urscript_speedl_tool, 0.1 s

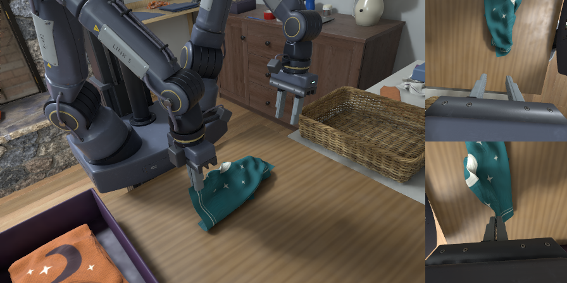R -80 455 519, 0 100 1, 61 0 -79, 2. L 154 415 710, -14 98 -11, -61 0 79, 40. Base. Camera 558, -6 55 83, 100 10 0

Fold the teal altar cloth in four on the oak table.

speedl(in_tool([-0.075, -0.001, 0.077, 0.00, 0.00, 0.00]), a=5) # right
rq_move(253) # right
speedl(in_tool([0.044, -0.008, 0.048, 0.00, -0.16, 0.00]), a=5) # left
rq_move(163) # left
set_base([0.000, 0.000, 0.00])
